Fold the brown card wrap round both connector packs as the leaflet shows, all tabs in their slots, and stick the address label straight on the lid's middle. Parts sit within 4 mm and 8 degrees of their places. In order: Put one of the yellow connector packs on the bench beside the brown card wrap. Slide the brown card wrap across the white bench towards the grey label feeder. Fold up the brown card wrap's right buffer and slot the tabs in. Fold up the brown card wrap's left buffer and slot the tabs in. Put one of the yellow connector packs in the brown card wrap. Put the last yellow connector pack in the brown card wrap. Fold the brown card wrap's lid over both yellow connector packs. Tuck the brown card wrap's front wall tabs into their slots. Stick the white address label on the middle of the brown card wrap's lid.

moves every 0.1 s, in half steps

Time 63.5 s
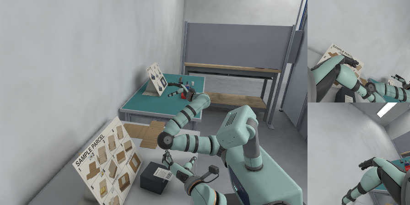C522 R522598547402515512506464593081t513490603i518589604m503589605e517643486 L523614413518502598598508482081t513510603i518411604m503411605e556668317

R503498500 L503498500
R506490501e503492485 L506490501e510484493
R508472501500500503500e515462461 L508472501500500503500e527448479
R513454500e524442446 L511454501e539422478
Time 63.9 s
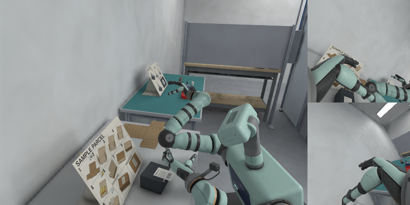C522 R522594547402514512506464593081t513490603i518589604m503589605e519638482 L524610413518502598598508482081t513510603i518411604m503411605e559662315

R513446500e530438447 L511444501e538414484
R508450501e529448455 L506448501e531426491
R498458501e526462465 L500458500e525442496
R493462500e524466469 L496462501e522448499
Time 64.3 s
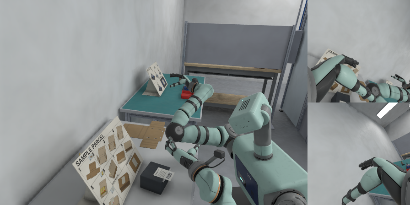C522 R524583547402514512506464593081t513490603i518589604m503589605e525624473 L525599413518502598598509481081t513510603i518411604m503411605e566645312

R496464501e524466469 L494464502e520450500
R497472500e526470468 L496472501e520454500
R497486500500500497500e521482469 L497486500500500497500e517468499
Re511494481
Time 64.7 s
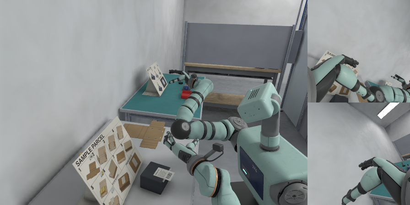C522 R523579546402515512506464593081t513490603i518589604m503589605e531616466 L524595413519502598598508481081t513510603i518411604m503411605e571634312

R498500501 L498500501
hold
hold
hold
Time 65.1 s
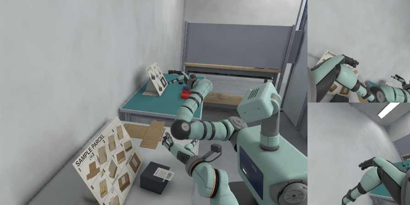C522 R522580546402515512506464593081t513490603i518589604m503589605e531616465 L523595413518502598598507481081t513510603i518411604m503411605e571635312

R505494504
R502492509506502501500
R494488515513504500500e489528521
R487482523520504500500e484540538
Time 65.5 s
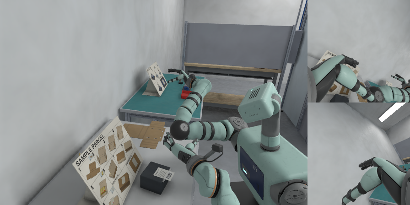C522 R521578549402515515507458590081t513490603i518589604m503589605e530618468 L523595413518502598598507481081t513510603i518411604m503411605e571634312

R482476529527504499500e481552557
R476472534534504499500e480566573
R468474534543502497500e485582589
R460476530551500494500e495594605
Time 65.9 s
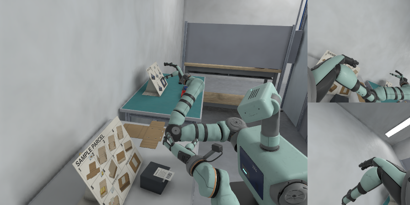C522 R514572555403512521508434574081t513490603i518589604m503589605e526631483 L523595413518502598598507482081t513510603i518411604m503411605e571634312

R451484525554494491500e510600618
R442496519557488486500e530604631
R437514513557480479500e551600640
R435536507553472474500e575592644
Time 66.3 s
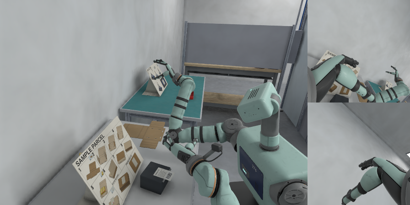C522 R500574559403518517490409541081t513490603i518589604m503589605e531651511 L523595413518502598598507482081t513510603i518411604m503411605e571634312

R435558504548466468500e595578644
R440578503540462464500e613558641
R451598505528460458500e624534629
R464618515512462450500e629510613
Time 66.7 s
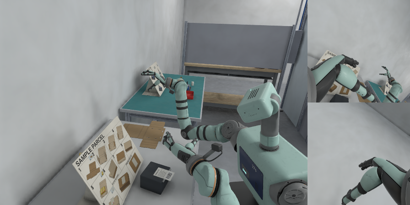C522 R488591559408539501461409511081t513490603i518589604m503589605e554664542 L523595413518502598598507482081t513510603i518411604m503411605e571634312

R478634527496468445500e626490595
R495640536481476442500e619476580
R511636544473484442500e608460566
R524622547470492445500e593448552
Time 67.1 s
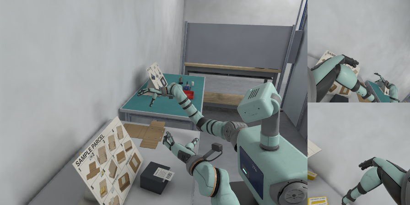C522 R487626567438575477422438510081t513490603i518589604m503590605e581660560 L523595414518502598598507481081t513510603i518411604m503411605e571634312

R534602547471498449500e578440539
R537584545473504455500e560438529 L503498498
R538566539475508461500e549440521
R534552534479510469500e534446514
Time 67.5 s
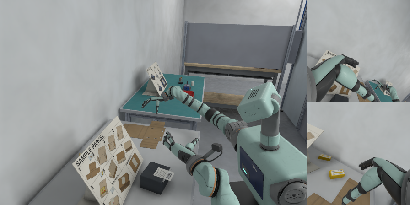C522 R494644576461584464408466521081t513490603i518589604m503590605e595647567 L523595414518502598598507481081t513510603i518411604m503411605e571635312

R527536529482510476500e524452509
R524526522487508480500e516460505
R519516515492506486500e505474504
R512506509495504494500e500484503
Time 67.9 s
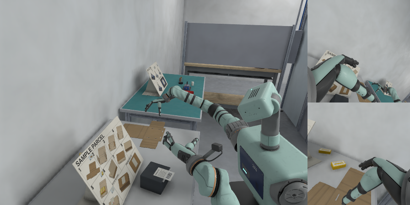C522 R500651582471585456406484530081t513490603i518589604m503590605e599639568 L523595414518502598598507481081t513510603i518411604m503411605e571634312

R505500504498502497500e500490500
Re497496500
hold
hold
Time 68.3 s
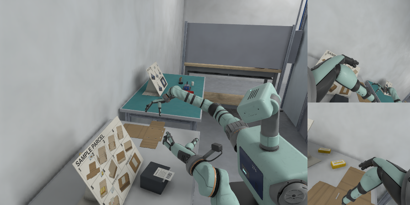C522 R500652582472585456406485531081t513490603i518589604m503590605e600638568 L523595414518502598598507481081t513510603i518411604m503411605e571635312

hold
R503496498
R505496496
R506492495
hold
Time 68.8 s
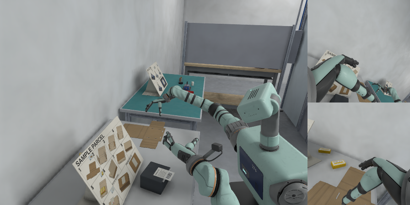C522 R500651582472585456406485531081t513490603i518589604m503590605e600638569 L523595414518502598598507481081t513510603i518411604m503411605e571635312

hold
hold
B499498503
B498491513
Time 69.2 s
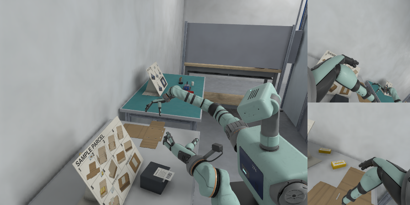C522 R499651581472585456406485530081t513490603i518589604m503590605e600638569 L524595413518502598598507482081t513510603i518411604m503411605e571635312

B496481527
B494472540
B493464551
B492457560
